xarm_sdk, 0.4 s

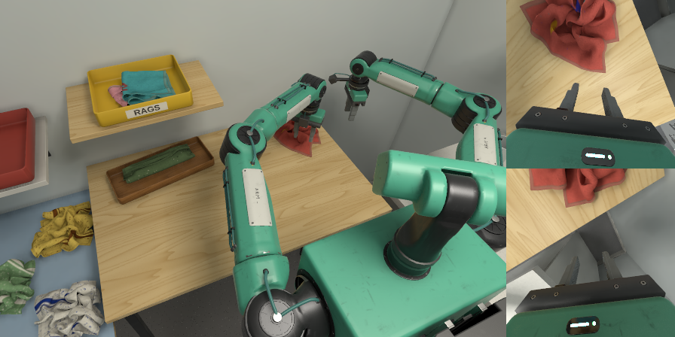R 697 -378 116, 0 0 -100, 94 -33 0, 46. L 658 -158 105, 0 0 -100, -73 -69 0, 46. Base. Camera -93 360 921, 62 -26 -74, -39 -92 1
right.set_servo_cartesian([696.8, -377.6, 115.5, 179.8, -0.1, 70.8])
right.set_gripper_position(352)
left.set_servo_cartesian([658.4, -158.0, 105.4, -179.7, -0.1, -46.5])
left.set_gripper_position(353)
base.move(0.0, 0.0, 0.0)

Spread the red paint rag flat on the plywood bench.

right.set_servo_cartesian([696.7, -378.0, 113.9, 179.8, -0.1, 70.8])
left.set_servo_cartesian([659.3, -164.6, 91.6, -179.7, 0.0, -47.0])
base.move(-0.1, -0.2, 0.0)
